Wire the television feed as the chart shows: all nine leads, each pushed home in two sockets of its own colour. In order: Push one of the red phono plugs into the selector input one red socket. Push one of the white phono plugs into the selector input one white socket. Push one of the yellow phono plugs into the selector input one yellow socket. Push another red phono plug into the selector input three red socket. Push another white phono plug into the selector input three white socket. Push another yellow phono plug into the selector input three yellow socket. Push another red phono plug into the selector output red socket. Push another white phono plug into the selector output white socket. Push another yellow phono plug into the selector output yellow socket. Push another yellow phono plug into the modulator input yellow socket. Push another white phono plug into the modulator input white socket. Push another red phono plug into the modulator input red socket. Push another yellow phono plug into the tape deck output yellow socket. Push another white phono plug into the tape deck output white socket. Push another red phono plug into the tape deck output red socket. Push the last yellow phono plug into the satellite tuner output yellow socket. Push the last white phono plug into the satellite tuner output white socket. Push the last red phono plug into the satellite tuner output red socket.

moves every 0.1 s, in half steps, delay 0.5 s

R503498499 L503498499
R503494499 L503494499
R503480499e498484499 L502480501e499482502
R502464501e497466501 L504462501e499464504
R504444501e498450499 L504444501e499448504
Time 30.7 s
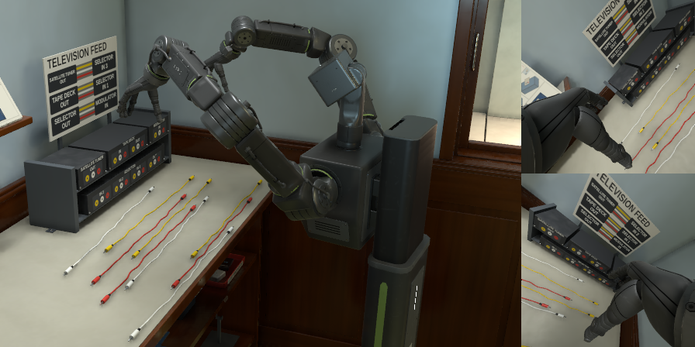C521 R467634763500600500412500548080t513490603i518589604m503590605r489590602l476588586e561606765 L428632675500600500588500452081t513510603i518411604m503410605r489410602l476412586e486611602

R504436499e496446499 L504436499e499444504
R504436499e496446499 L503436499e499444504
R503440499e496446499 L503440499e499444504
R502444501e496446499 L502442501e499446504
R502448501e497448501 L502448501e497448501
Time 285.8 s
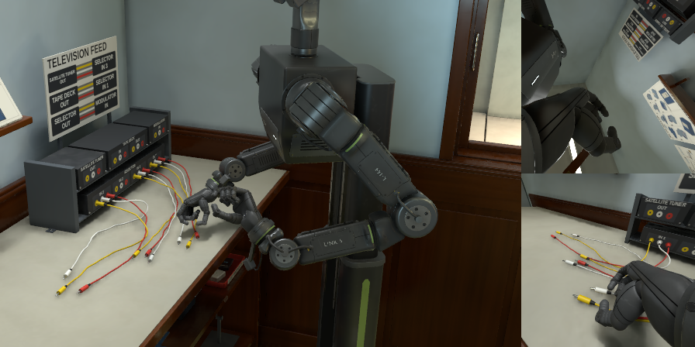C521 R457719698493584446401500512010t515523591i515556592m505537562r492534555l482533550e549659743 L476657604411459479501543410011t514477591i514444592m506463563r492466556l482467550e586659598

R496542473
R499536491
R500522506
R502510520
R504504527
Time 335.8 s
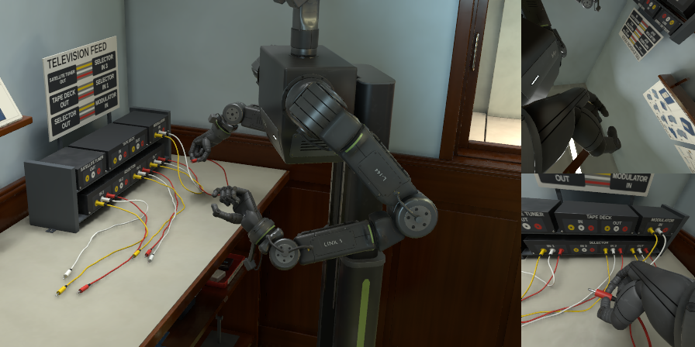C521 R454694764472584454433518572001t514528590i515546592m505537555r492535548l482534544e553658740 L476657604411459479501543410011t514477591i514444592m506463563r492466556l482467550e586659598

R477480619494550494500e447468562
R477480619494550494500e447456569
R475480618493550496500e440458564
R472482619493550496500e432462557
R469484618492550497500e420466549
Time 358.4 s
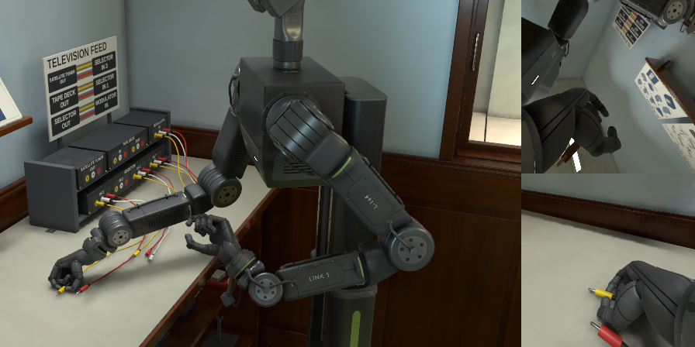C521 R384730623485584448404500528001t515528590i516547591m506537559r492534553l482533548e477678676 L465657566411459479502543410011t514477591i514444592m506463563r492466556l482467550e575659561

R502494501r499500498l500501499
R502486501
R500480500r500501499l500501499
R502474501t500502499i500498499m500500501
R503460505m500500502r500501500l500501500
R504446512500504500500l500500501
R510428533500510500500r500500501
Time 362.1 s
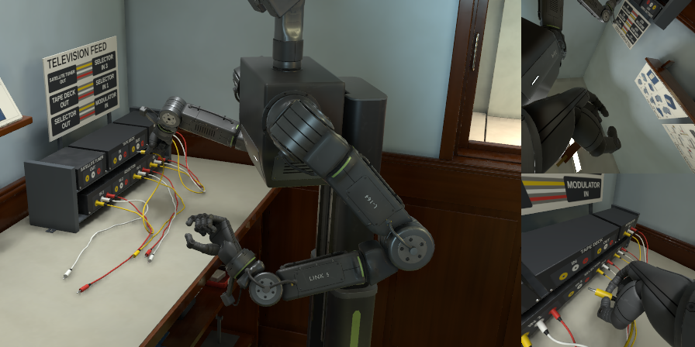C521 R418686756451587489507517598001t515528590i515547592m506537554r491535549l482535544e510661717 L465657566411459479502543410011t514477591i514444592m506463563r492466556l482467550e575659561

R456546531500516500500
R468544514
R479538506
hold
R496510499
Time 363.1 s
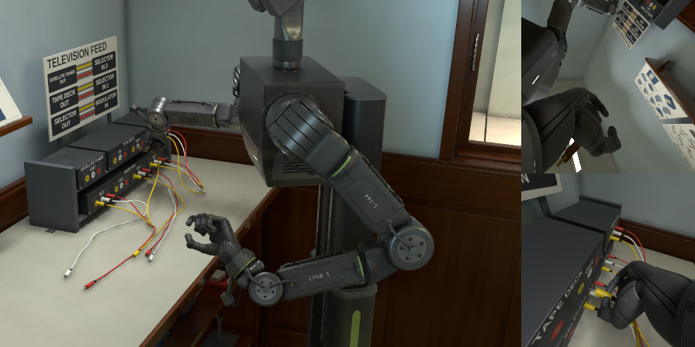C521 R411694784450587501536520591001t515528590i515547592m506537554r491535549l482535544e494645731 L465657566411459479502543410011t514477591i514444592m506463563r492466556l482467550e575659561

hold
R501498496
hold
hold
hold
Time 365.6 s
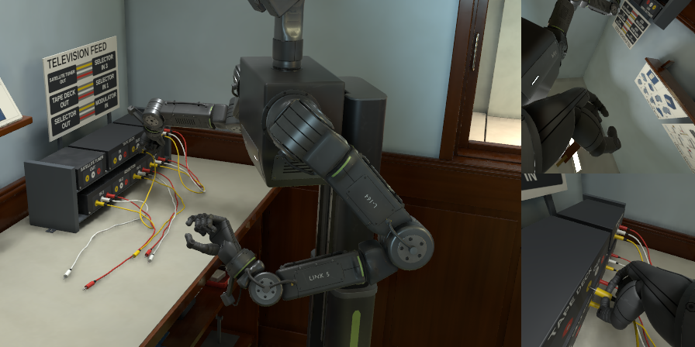C521 R408695784450587501536520591002t515528590i516547592m506537557r491535550l482534545e491646731 L465657566411459479502543410011t514477591i514444592m506463563r492466556l482467550e575659561

Rm500500499
Rt501505498i500496498r500500499
R501498498m500500498l500501499
R503498497r500501498
R508498496
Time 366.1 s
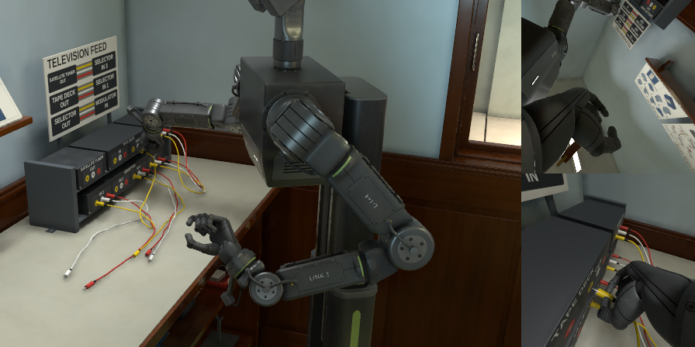C521 R408695784450587501535520591001t514528590i516547591m506537557r491535550l482534545e490646731 L465657566411459479502543410011t514477591i514444592m506463563r492466556l482467550e575659561

R510498495t501504499
R510498495t501502500i501498499
R510498495m500500501r500499501l500499501
R508498494
Rt500503499m500500502r500499502
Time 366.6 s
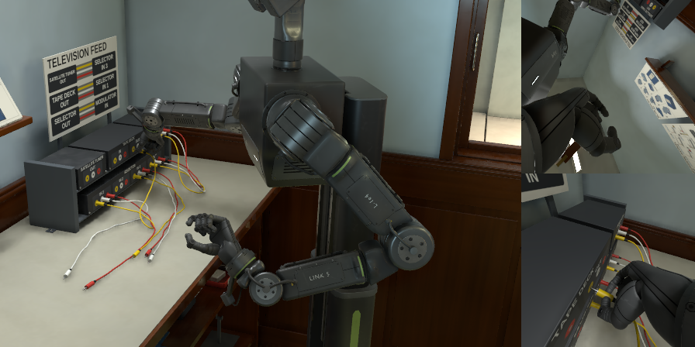C521 R408695784450587501535520591001t515529590i515547591m506537555r491535549l482535545e490646731 L465657566411459479502543410011t514477591i514444592m506463563r492466556l482467550e575659561

hold
hold
hold
R518498491
R532496479501496498500
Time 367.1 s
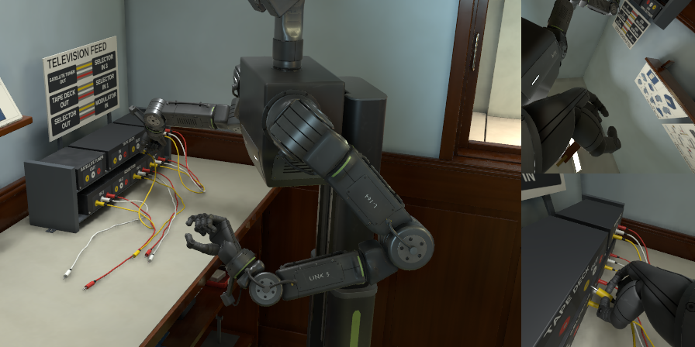C521 R409695783450587501535520591001t515528591i516547592m506537556r491535550l482534545e492646731 L465657566411459479502543410011t514477591i514444592m506463563r492466556l482467550e575659561

R546494457503488499500e568506500
R551494437504478501500e583506497
R545496418504470501500
R534498406504464501500i500497499
R519502399504460501500t501504498i500496498
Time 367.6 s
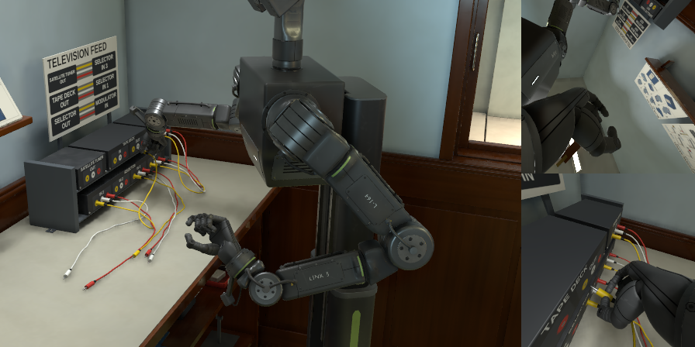C521 R411695783450587501535520591001t515528591i516547592m506537557r491535551l482534545e493646731 L465657566411459479502543410011t514477591i514444592m506463563r492466556l482467550e575659561

R508504395504458501500m500500499r500500499e553502488
R500506394504458501500t501505498m500500498r500501498l501501499e541500493
R494508392504458501500i501496498e530498493
R488510392503458503500e521500494
R483510393503458503500l500500499e512500496
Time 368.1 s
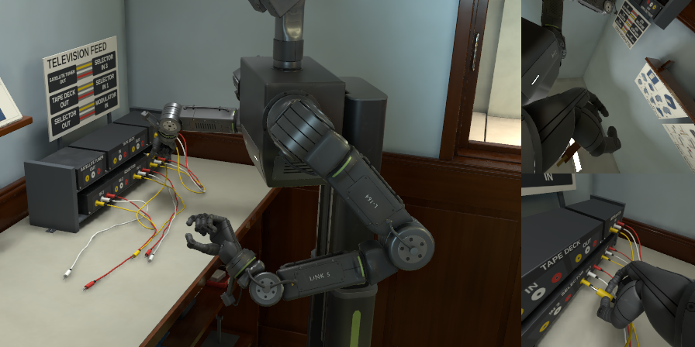C521 R419694768450587495519517597001t515528591i516547592m506537557r491535551l482534545e509648729 L466657566411459479502543410011t514477591i514444592m506463563r492466556l482467550e575659561

R481510392503458503500e505502497
R479510394503458503500e498502499
R478510396503458503500e493502502
R476510395503458503500e487502502
R474512396501458504500e482504502
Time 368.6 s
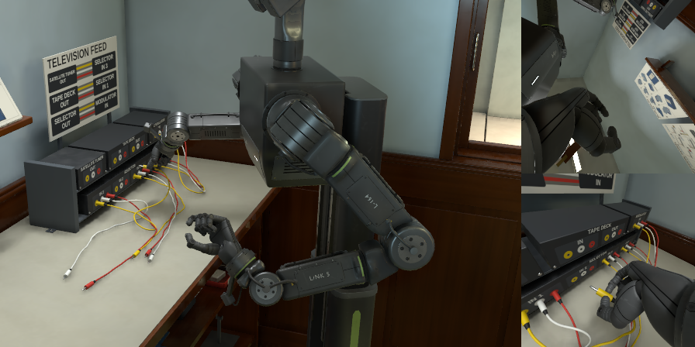C521 R419696747453587484490513599001t515529590i516547592m506537555r492536549l482535544e517648727 L466657566411459479502543410011t514477591i514444592m506463563r492466556l482467550e575659561

R474512396501458504500e476504502
R474514396501458504500e472506503
R474514396503458505500e468506502
R473516398503458505500
R473518398501458504500
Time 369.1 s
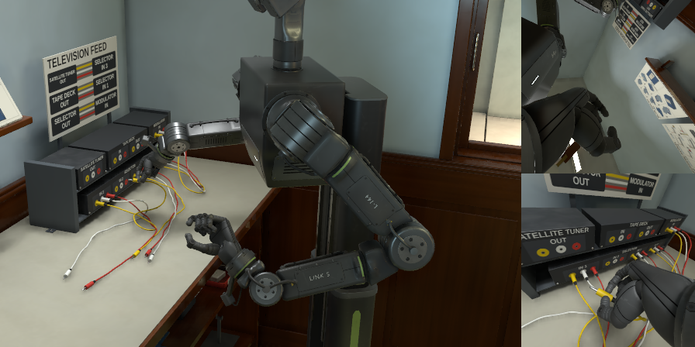C521 R414698725457586473462510592001t515529590i516547592m506537555r492536549l482534544e517649727 L465657566411459479502543410011t514477591i514444592m506463563r492466556l482467550e575659561

R473520398501458504500
R475524399501458504500
R474528401500458506500
R474534402500458506500
R476544409500458506500
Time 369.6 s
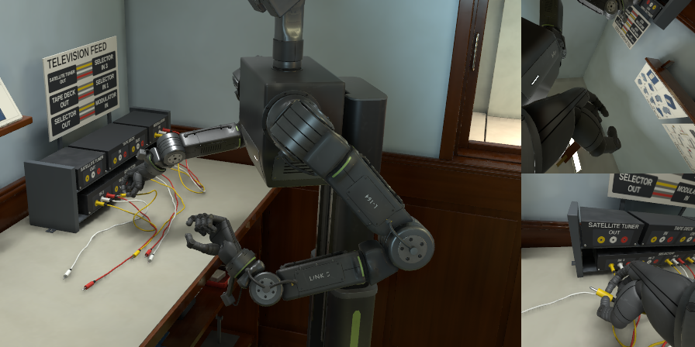C521 R409702704464586463437507577001t515529590i516547592m506537555r492536549l482534544e511651727 L465657566411459479502543410011t514477591i514444592m506463563r492466556l482467550e575659561

R477556418500458506500
R481570437500460506500
R486582455499462504500
R493582472499470504500
R495574484499480502500
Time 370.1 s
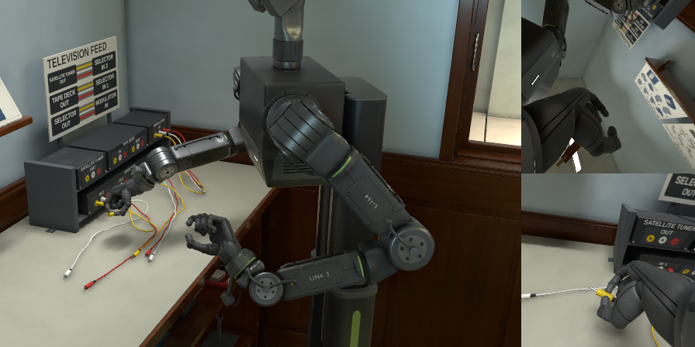C521 R403708683473585454417504555001t515529590i516547592m506537555r492536549l482534544e502655725 L465657566411459479502543410011t514477591i514444592m506463563r492466556l482467550e575659561

R498558489499490502500
R498544493t500503498m500500499
Rt500501500i500499500m500500499
R501512498t500499500i500501500m500500501
Rt500499500i500502500m500500501
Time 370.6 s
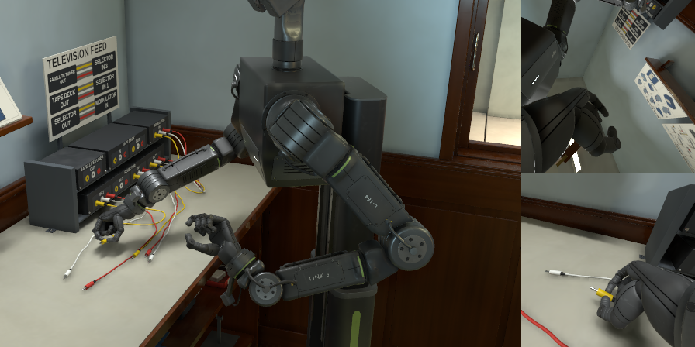C521 R400723672483584448405501532001t515529590i516547592m506537555r492536549l482534544e492659721 L465657566411459479502543410011t514477591i514444592m506463563r492466556l482467550e575659561

Rt500498500i500502500
Rt500497500i500503500
Rt500494500i499507500m500500501r500500501l500500501
Rt500495500m500499504
Rt500498500m500500505r500500502l500499505
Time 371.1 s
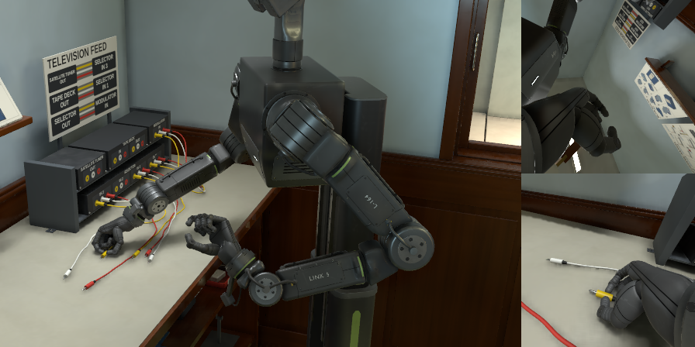C521 R400730671484584448404501529002t515528591i516548592m506537555r492536549l482534544e490661717 L465657566411459479502543410011t514477591i514444592m506463563r492466556l482467550e575659561

Rt499500500m499500505r500498503
R502498501r500498503l500500503
R502488501m500500502r500499504l500500502
R503474505r500500503e497482520
R506460515m500500501r500500502l501499502
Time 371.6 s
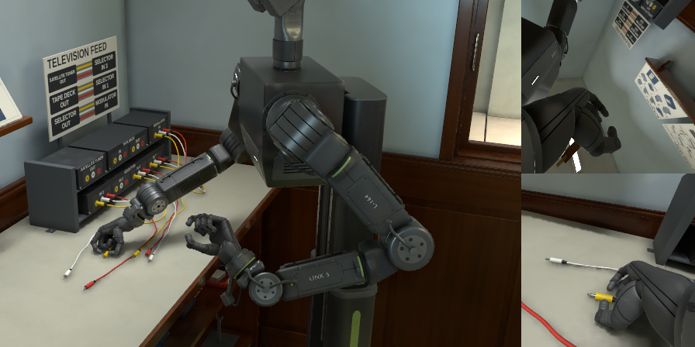C521 R400730671484584448404501529010t515523590i515555592m506536558r492535550l482534545e490662717 L465657566411459479502543410011t514477591i514444592m506463563r492466556l482467550e575659561

R508452526r500500501l501500501
R512456534500498500500r500500501l501500501
R511462537
R512472534
R509480528500500500500
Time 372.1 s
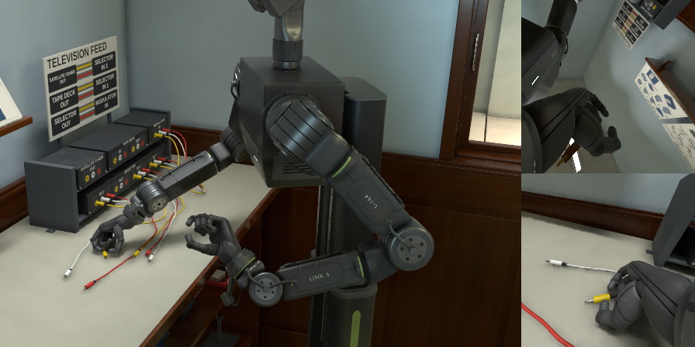C521 R400727672484584448404500530010t514523590i515556592m506537562r492534554l482533549e490661718 L465657566411459479502543410011t514477591i514444592m506463563r492466556l482467550e575659561

hold
hold
hold
hold
R500484500
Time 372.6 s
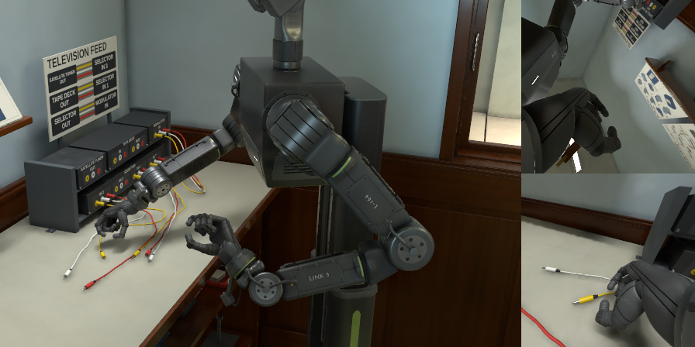C521 R402720679485584448404500529010t514523590i515556592m505537562r492534556l482533550e491652726 L465657566411459479502543410011t514477591i514444592m506463563r492466556l482467550e575659561

R502464501
R504438499
R508418496
R508400494
R510390495
R513392494
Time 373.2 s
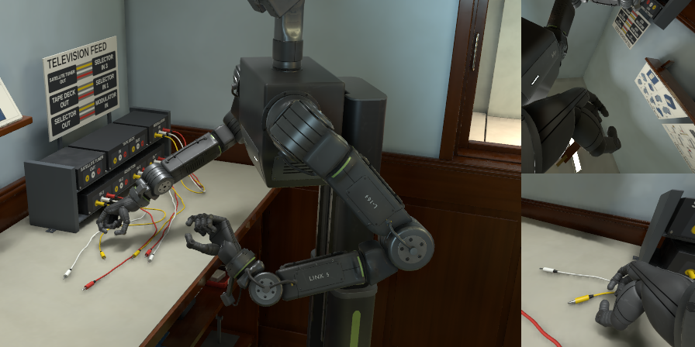C521 R403718680485584448404500529010t514523590i515556592m505537562r492534556l482533550e492650728 L465657566411459479502543410011t514477591i514444592m506463563r492466556l482467550e575659561

R515402492e494424532
R513420492
R511436491
R506458494
hold
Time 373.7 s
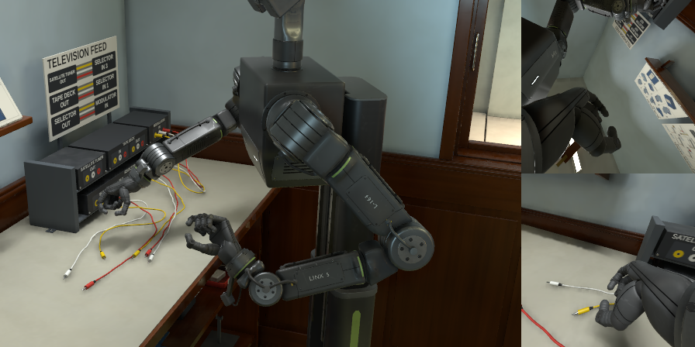C521 R404702680484584448404500529010t514523590i515556592m505537562r492534556l482533551e493640734 L465657566411459479502543410011t514477591i514444592m506463563r492466556l482467550e575659561

hold
hold
hold
hold
R499502502503500499500
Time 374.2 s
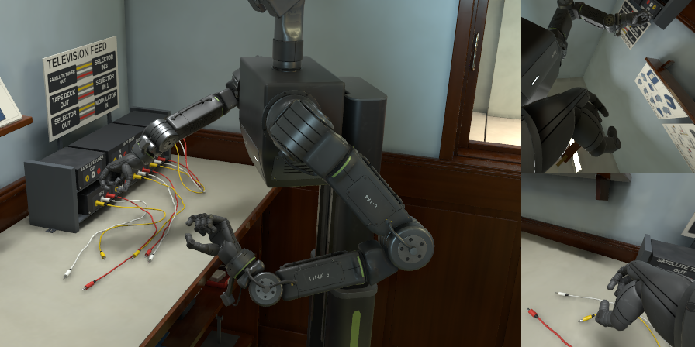C521 R406686679484584448404500529010t514523590i515556592m505537562r492534556l482533551e492628739 L465657566411459479502543410011t514477591i514444592m506463563r492466556l482467550e575659561

R493508515507500498500e501508498
R485516531512498496500e502518494
R478526545518496491500e504534489
R476536553521492488500e499546483
R476544553520486484500e495556477
R477548543515476480500e489566469
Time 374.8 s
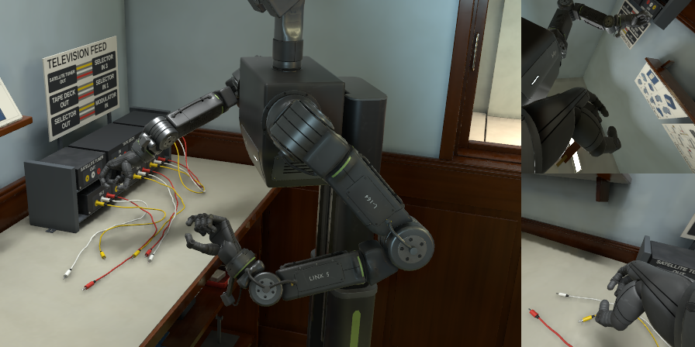C521 R406685679485584448404501529010t514523590i515556592m505537562r492534556l482533551e492627740 L465657566411459479502543410011t514477591i514444592m506463563r492466556l482467550e575659561

R478546526509464480500e481570462
R480540502499454483500e472570457
R482528479491444489500e463566454
R482516460482440498500e459560452
R480500447477438507500e455552451
